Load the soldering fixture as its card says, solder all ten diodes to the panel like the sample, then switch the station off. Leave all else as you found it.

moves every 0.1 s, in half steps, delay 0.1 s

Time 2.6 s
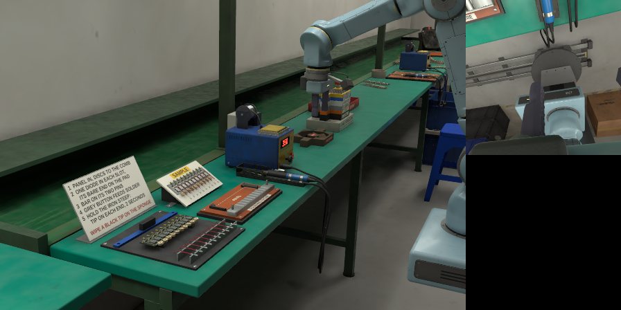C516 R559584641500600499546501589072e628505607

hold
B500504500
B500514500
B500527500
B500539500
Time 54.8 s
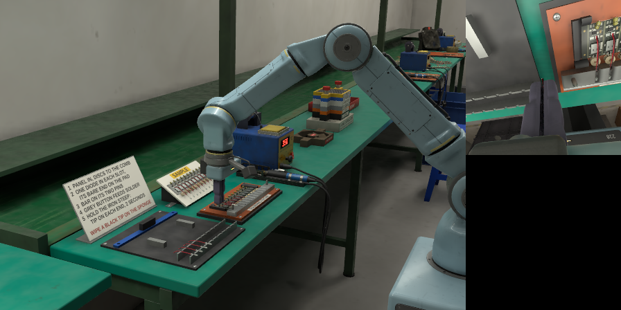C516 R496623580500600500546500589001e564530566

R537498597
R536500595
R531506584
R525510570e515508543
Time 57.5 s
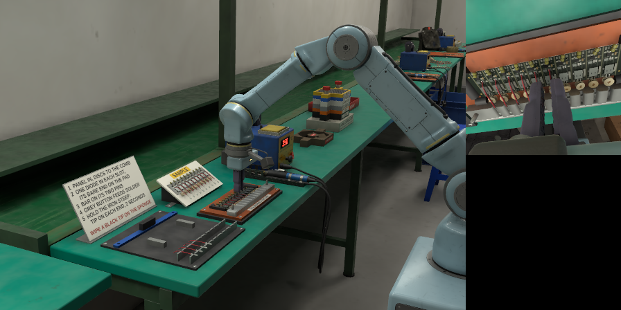C516 R506627608499600500545500589008e568532581

R471498416
R467500403
R466500401
R466502401
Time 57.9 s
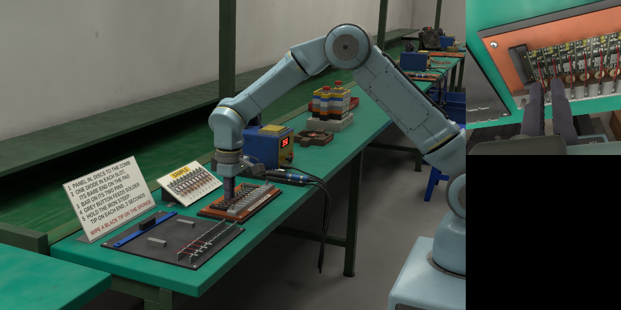C516 R500627590500600500545500589008e565531573

R465502399
R465502399
R465500399
R463500400
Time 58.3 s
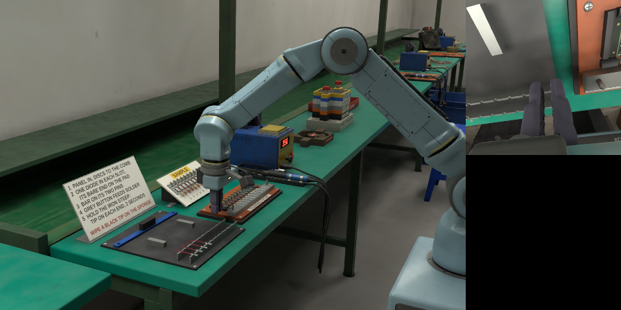C516 R492627568500600500545500589008e561532562

R465500402
R467502405498502501500
R471502412
R479500436
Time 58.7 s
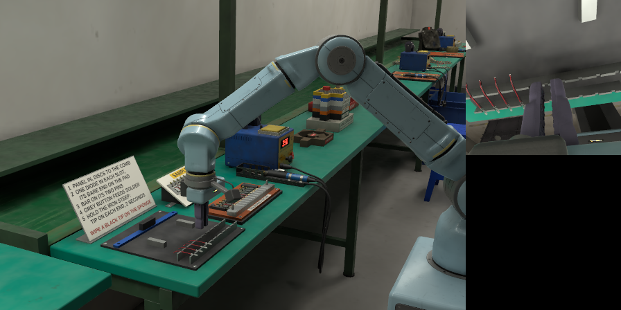C516 R484627544500600499546501589008e555536548

R485500457
R493500481
hold
hold
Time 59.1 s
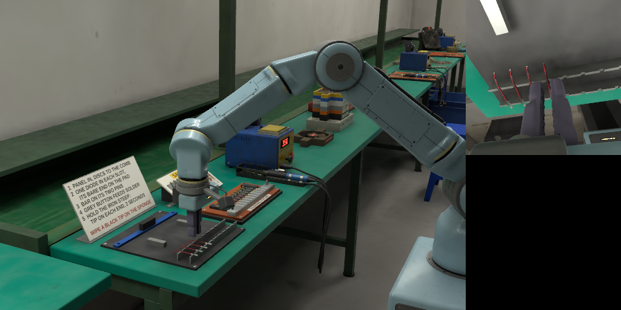C516 R482627539500600499546501589008e553537545

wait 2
R493508504
R488516507
R490520506
R497516502
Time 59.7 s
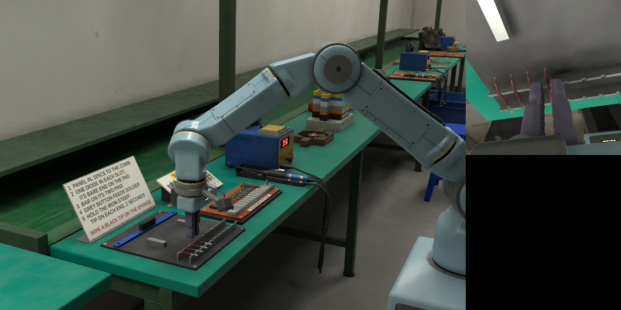C516 R481629539500600499546501589008e552539545

R501508502
R502504503
hold
hold
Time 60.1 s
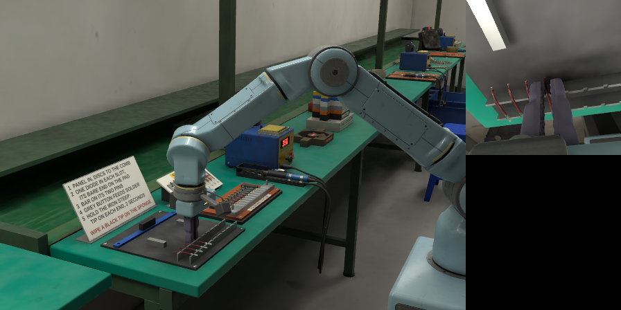C516 R481631540500600499546501589008e551540546

R501500502502500499492
hold
hold
hold
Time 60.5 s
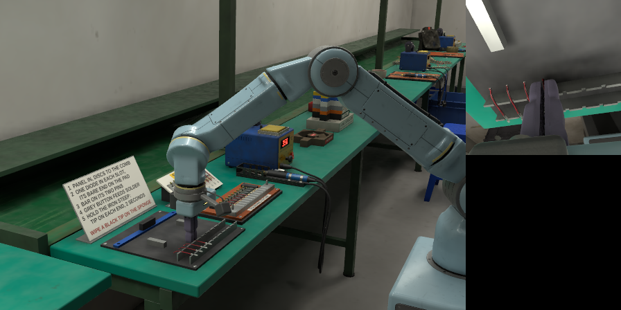C516 R481631540500600500546500589002e551540545

hold
hold
hold
hold
R500486500
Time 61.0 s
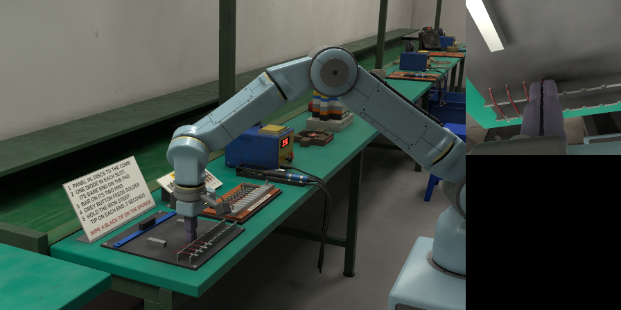C516 R481631540500600500546500589001e551540545

R501472502
R507462515
R512464535
R524478561
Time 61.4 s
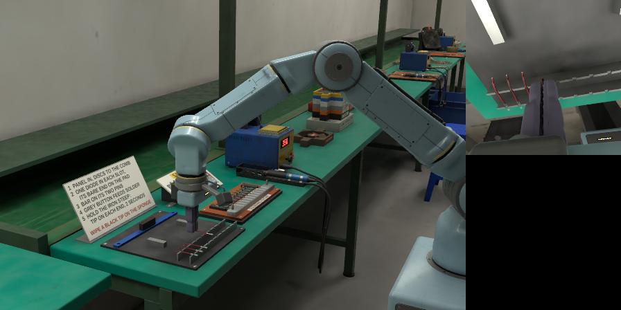C516 R482624544500600500546500589001e554536547

R532492581
R537498593
R537500597
R537500597
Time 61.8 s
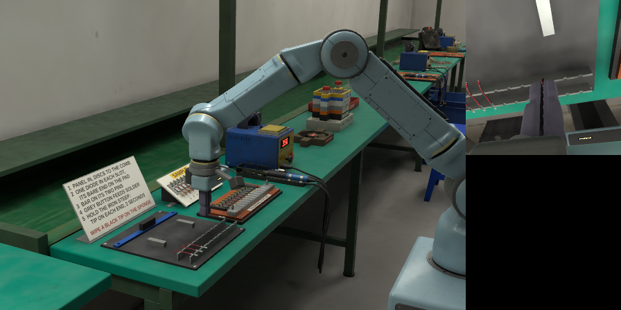C516 R489623561500600500546500589001e558532554

R537500597
R539500596
R538500594
R538498594
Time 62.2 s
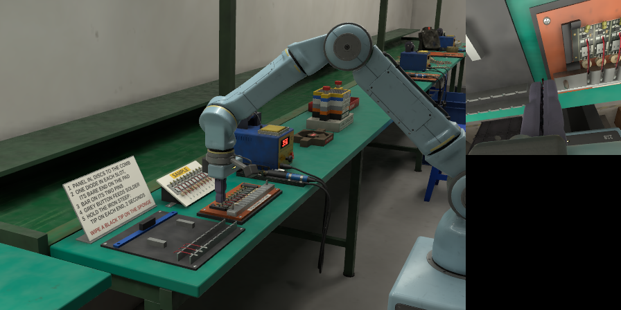C516 R497623582500600500546500589001e564530565

R538498594
R538500594
R537502593e524504553
R532506581
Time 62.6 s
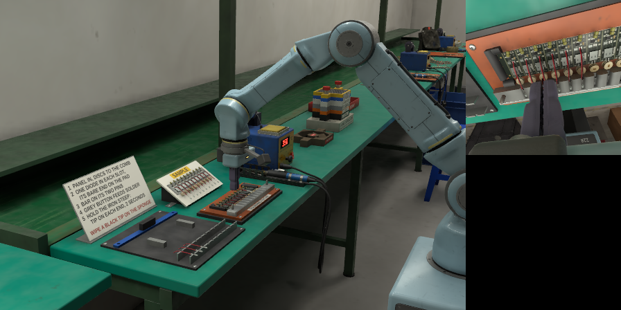C516 R505623603500600500546500589001e568529576

R525510567
R516518540
R507524519
R502518503
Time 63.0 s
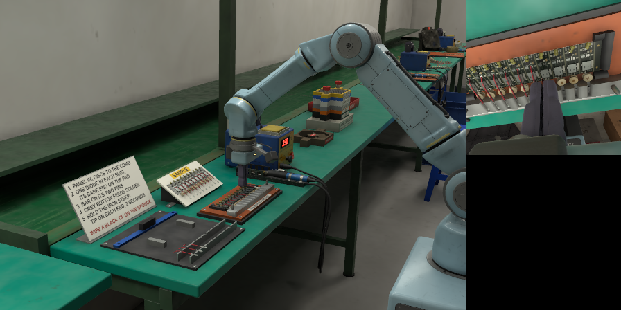C516 R510627615500600500546500589001e571532585

hold
hold
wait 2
R497504502500498500500
R493510504
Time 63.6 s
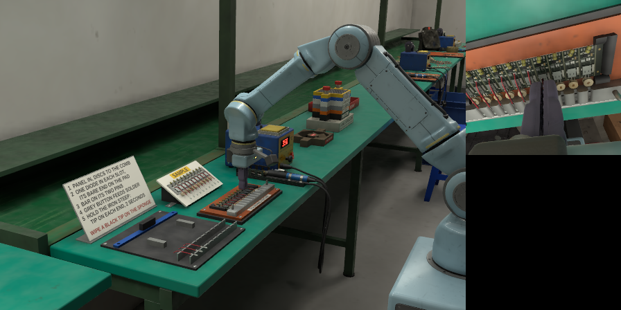C516 R510628615500600500546500589001e571532585

R493512504500498500500
R497512502
R500510500
R502508499
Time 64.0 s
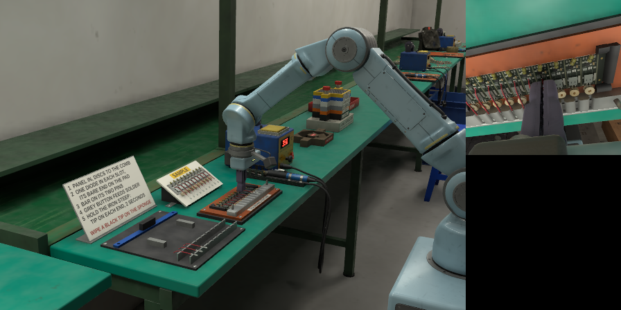C516 R509630616500600500544500590001e569534586

R500504500
R500502500500500500510
R500500500500500500503
hold
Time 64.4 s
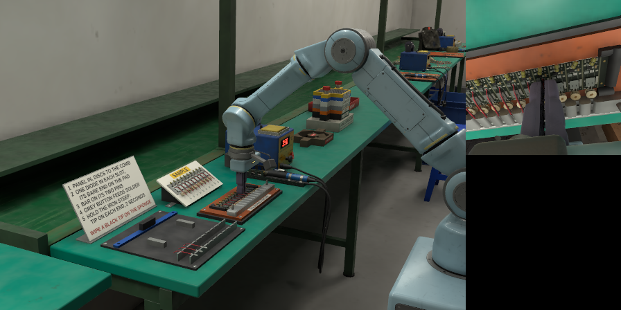C516 R509631616500600500544500590013e569534586

hold
hold
hold
R499490498
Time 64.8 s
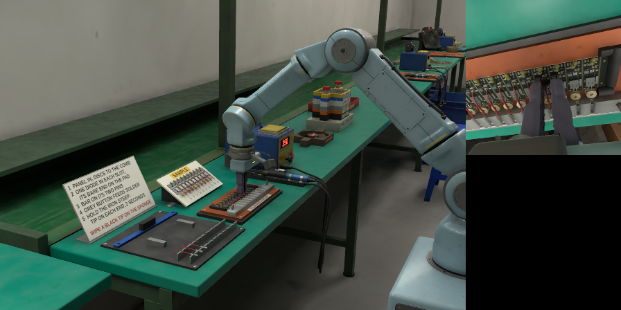C516 R509631616500600500544500590008e569534586

R499480494
R494478483
R488486465
R478494438
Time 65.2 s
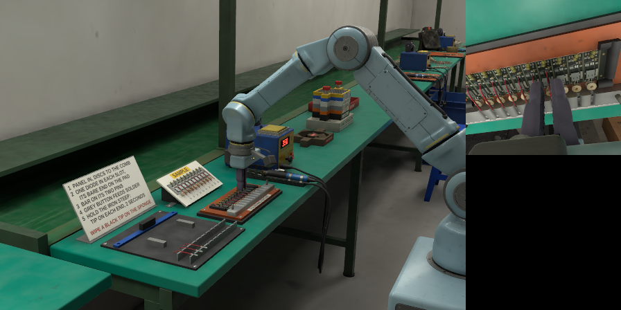C516 R508628614500600500544500590008e570533584

R470498418
R466500408
R466500404
R466500404498500501500
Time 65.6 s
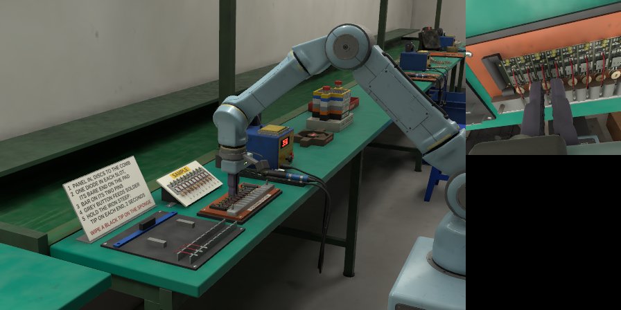C516 R502627598500600500544500590008e566531576

R465502402
R466502404500502500500
R465502402
R465500402
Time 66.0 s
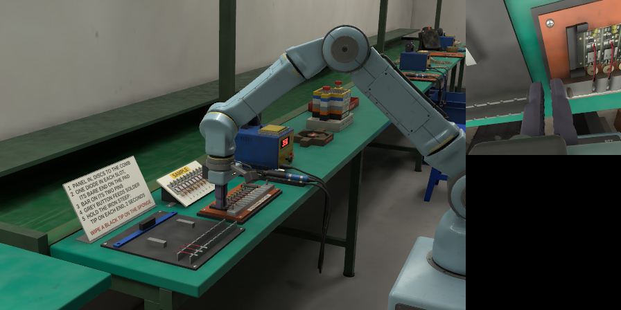C516 R495627576499600500545501589008e562531565

R464500405
R465500402
R466502404
R466500408
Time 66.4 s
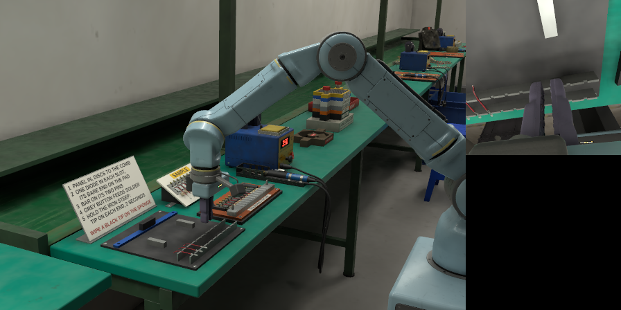C516 R486627552500600500545500589008e555535550

R469500416
R477500437
R487500461
R494502483
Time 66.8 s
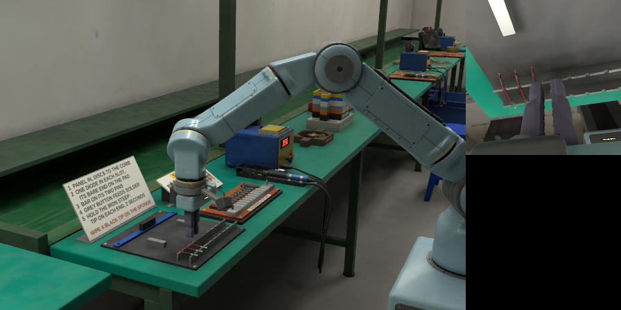C516 R481627537500600500545500589008e552538543

hold
hold
hold
hold
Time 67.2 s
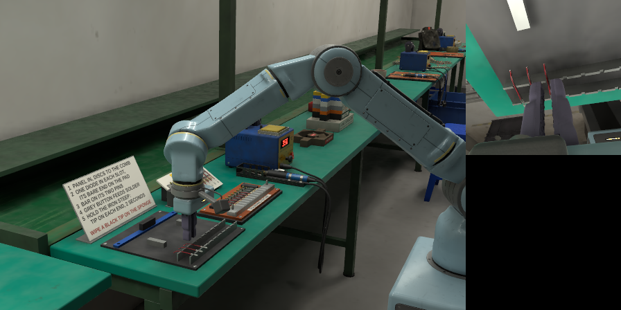C516 R480627534500600500545501589008e552539542

R495508503
R490516506
R490518506499502498500
R495516503
R499510503
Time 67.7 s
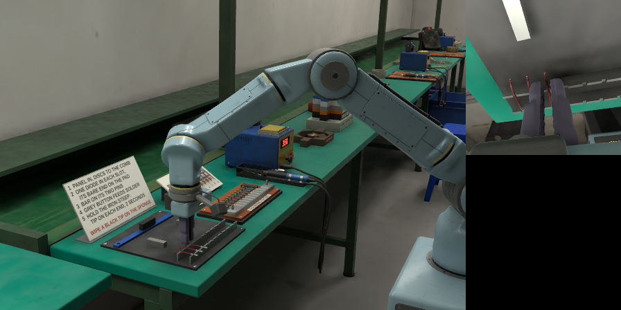C516 R478630535500600499546501589008e550542543

R502504503
R502500503
hold
hold
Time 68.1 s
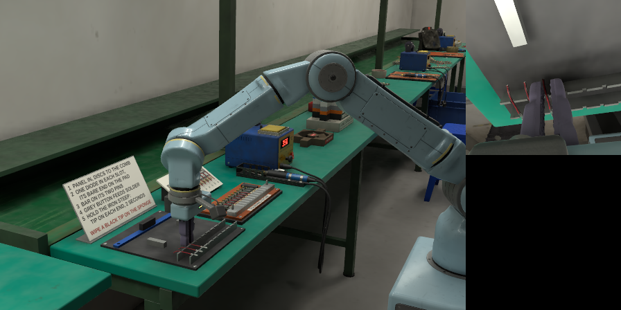C516 R478631536500600499546501589008e550542543

R502500499500500500492
hold
hold
hold
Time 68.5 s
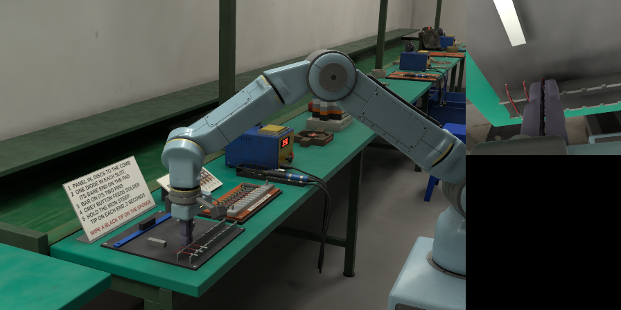C516 R479631536500600499546501589002e550542543

hold
hold
hold
hold
R498486501
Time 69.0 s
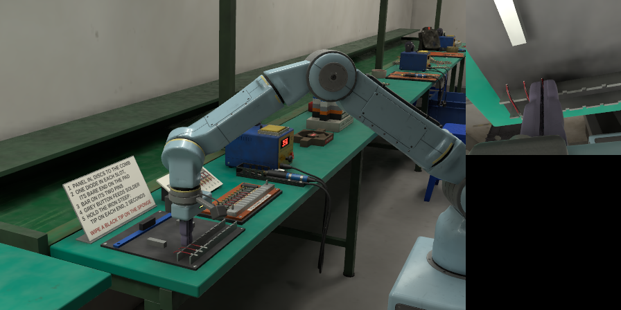C516 R479631536500600499546501589001e550542543

R499472503
R507464515
R513466532
R523476559
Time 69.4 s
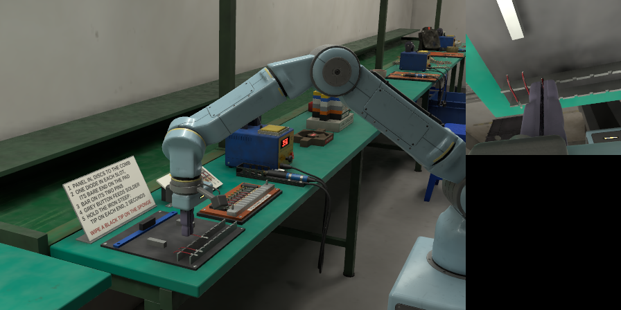C516 R480624539500600499546501589001e553538545

R531490580
R537500590
R538500592
R537498593
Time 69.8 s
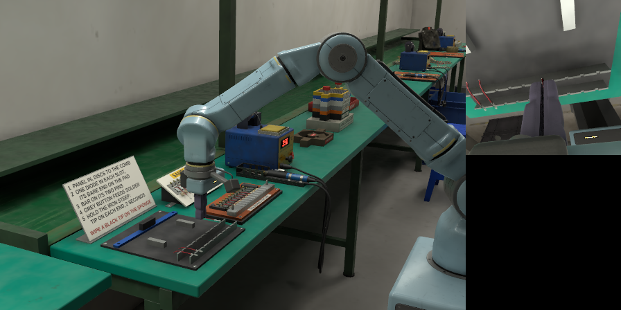C516 R487623558500600499546501589001e558533555

R537500593
R539500596
R541500595
R540500593501500502500
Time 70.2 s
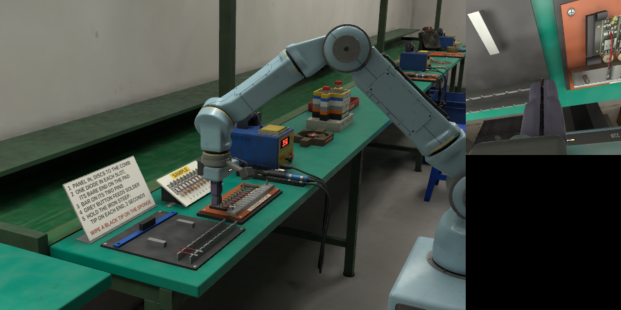C516 R495623576500600499546501589001e562530562

R538500594
R538498594
R538500594
R538500594
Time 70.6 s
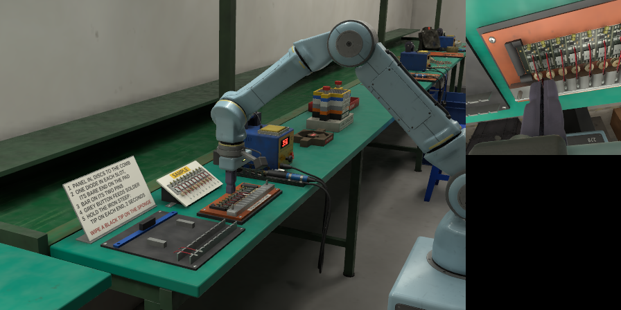C516 R504623600499600499546501589001e569529575

R537502590
R532506577e520508547
R526510564
R514518538
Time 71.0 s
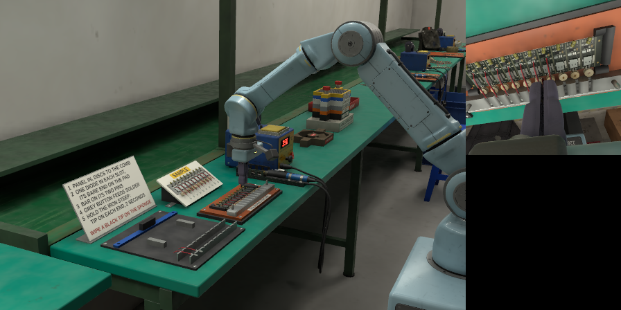C516 R511624617499600499546501589001e572530585

R506524517
R502518503
hold
hold
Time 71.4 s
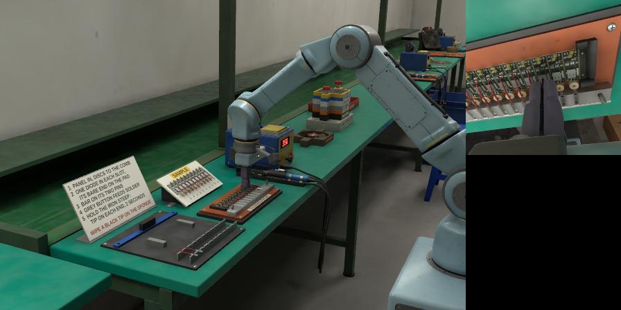C516 R512628619499600500546501589001e572532587

hold
hold
R496504500500498500500
R494510501
R496512500
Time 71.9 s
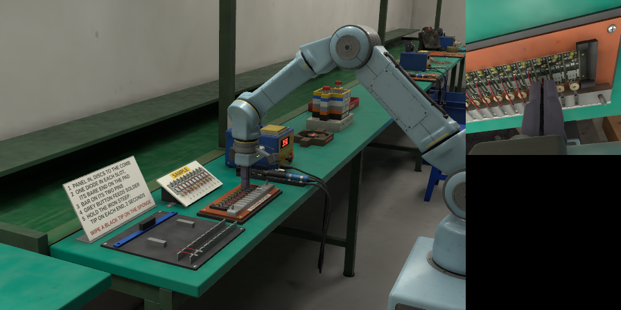C516 R511629619499600500545501589001e571533587

R498510501
R498510501
R500510500
hold
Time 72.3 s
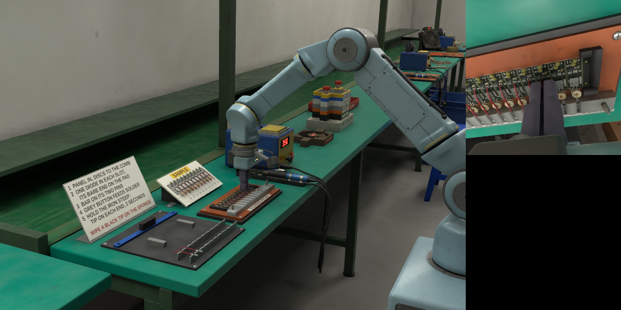C516 R511631620499600500545501589001e570534588

R500502500500498500510
R500500500500498500503
R500500500
hold
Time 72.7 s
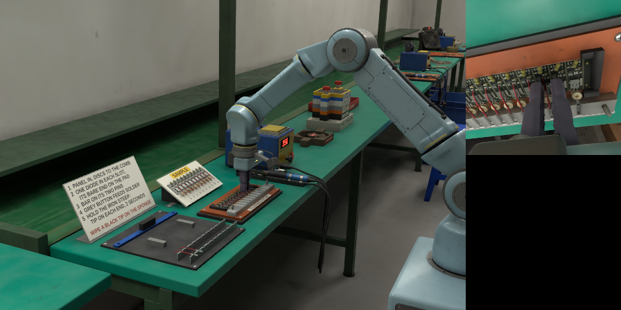C516 R511631619499600500544501590008e570534588

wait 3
R499490498500502500500
R498480497
R494478483
R489486467
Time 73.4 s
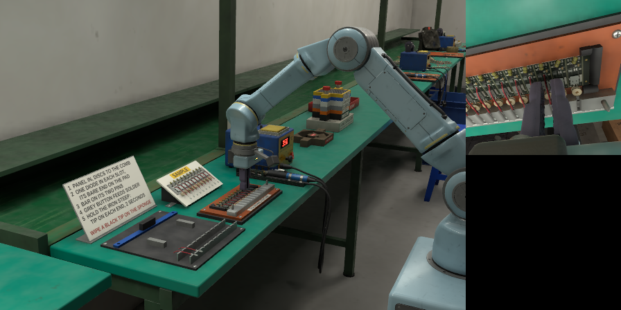C516 R511629619499600500545501589008e571533587

R478494443
R470498422
R464500409
R465500406
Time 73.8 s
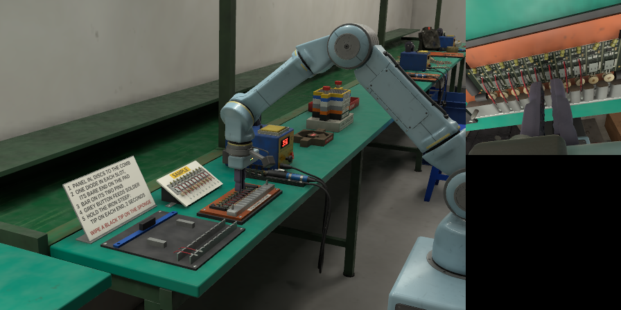C516 R505627605499600500545501589008e568531578

R464502405
R464500405
R464500405
R465500406
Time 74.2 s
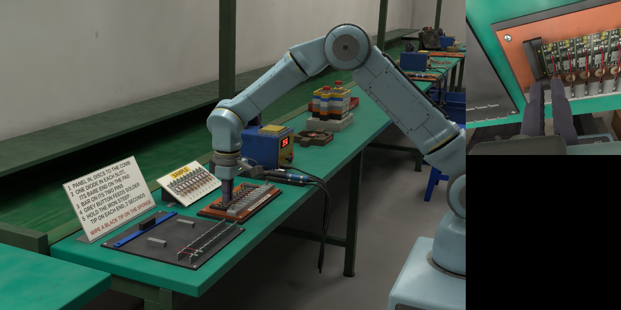C516 R499627586499600500545501589008e564531570

R464502405
R464502405
R464500405
R464500405
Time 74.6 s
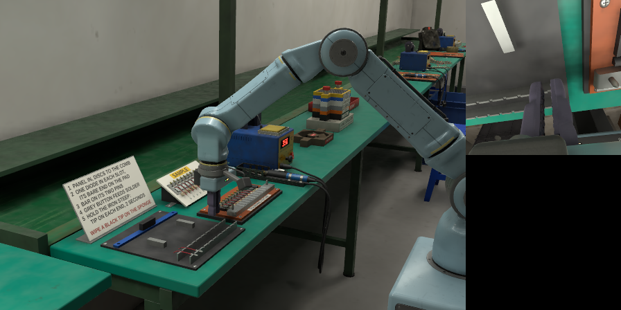C516 R490627563500600500545501589008e558533556

R464502405
R465500406
R465500411500502500500
R467502417
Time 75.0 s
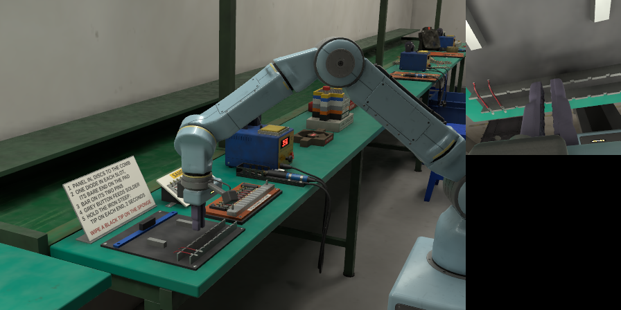C516 R482627542500600499545501589008e553538544

R477502441
R487500464
R494500483
hold
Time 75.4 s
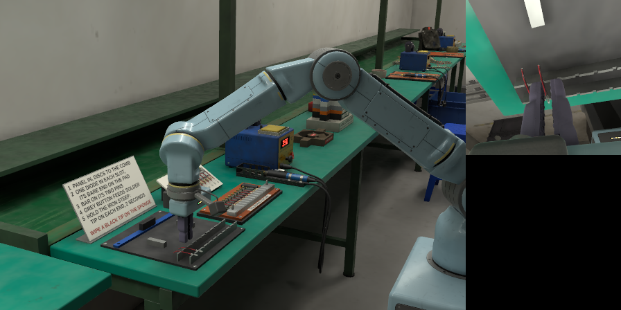C516 R478627530500600500546500589008e550541539

hold
hold
hold
R493508504
R490516506
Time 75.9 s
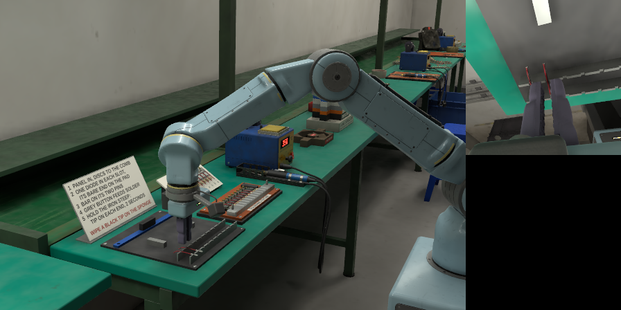C516 R478627530500600499546501589008e550542539

R492520505
R497514502
R499508503
R500504504
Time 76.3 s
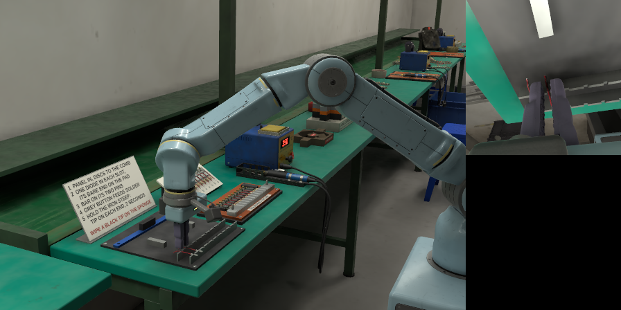C516 R476631531500600499546501589008e549544540

hold
R501500502
R502500499499498498492
hold
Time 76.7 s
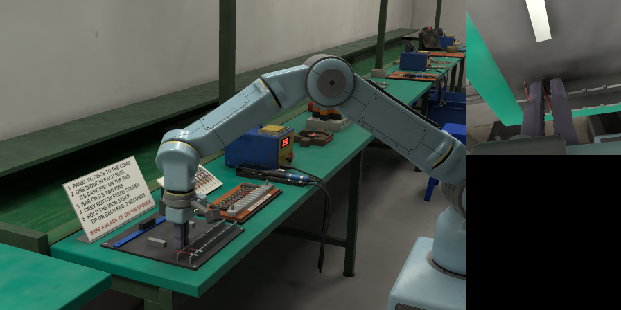C516 R476631531500600499546501589008e548544540

R500500500500500500500
hold
hold
hold
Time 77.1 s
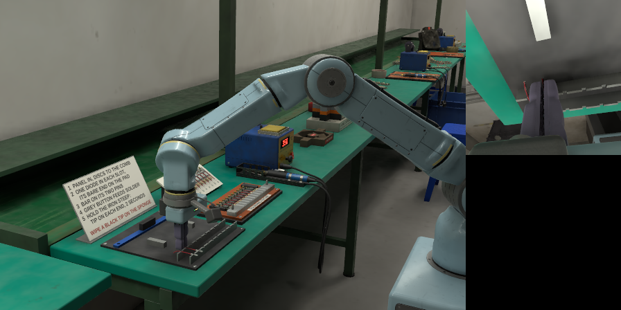C516 R476631531500600499545501589001e548544540

hold
hold
R500484500
R500470504
R508462521
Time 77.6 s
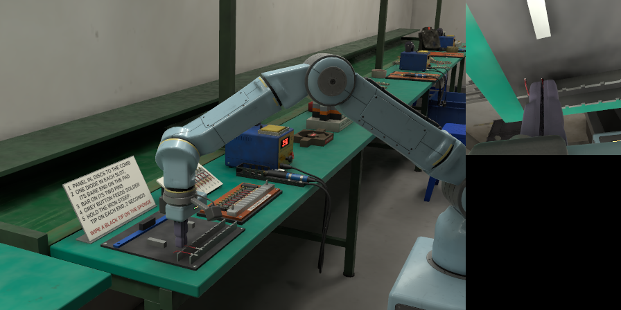C516 R476629531500600499545501589001e549544540

R517466542
R528478567
R536494588
R541500599
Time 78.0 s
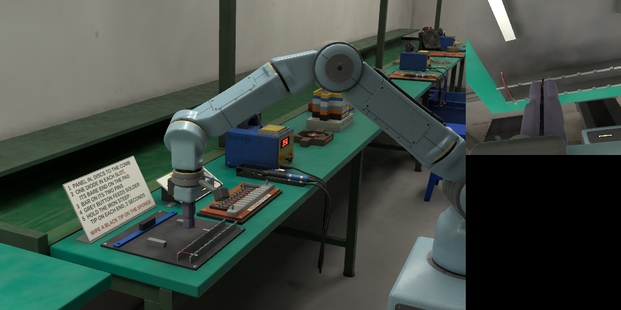C516 R481623543500600499545501589001e553538545

R542500601
R541500599
R542498601
R544498600
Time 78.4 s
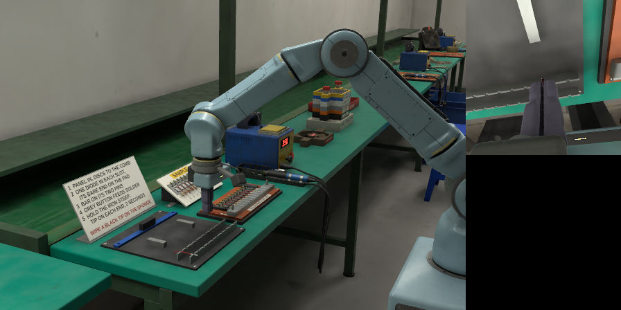C516 R490623565500600499545501589001e559532556

R542500601
R540500598
R541500599
R542498601
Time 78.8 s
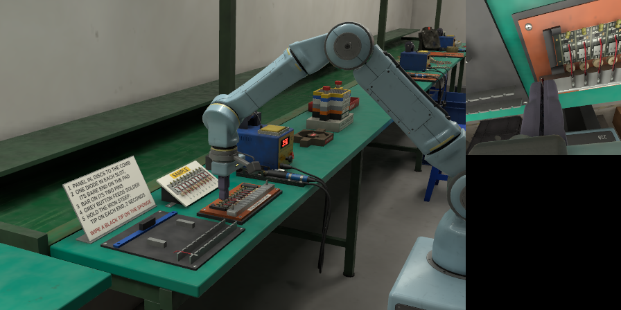C516 R500623590500600499545501589001e566529570

R542500601
R542500601
R541502599e525506555
R536504588
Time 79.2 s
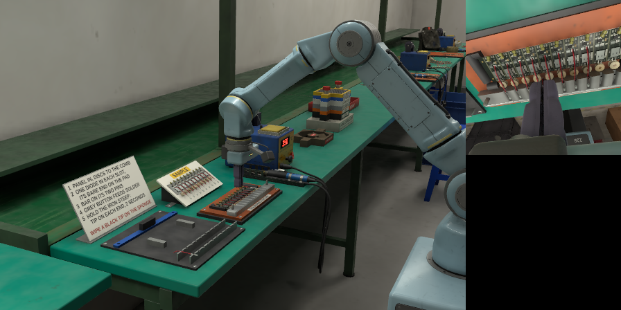C516 R508623609500600499545501589001e570529578

R531508572
R519518545
R508526521
R500518504
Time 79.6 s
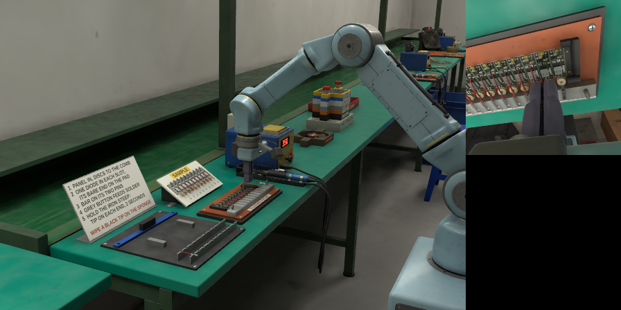C516 R513627623500600499545501589001e572532588

hold
hold
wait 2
R498506501
R495512503501498502500
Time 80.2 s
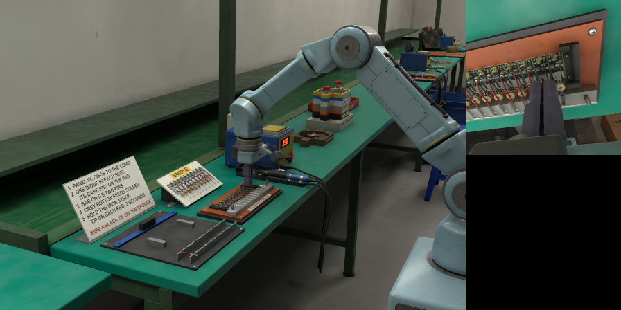C516 R513627623500600499545501589001e572533588

R494512501
R497510499
R500510500
R501510502
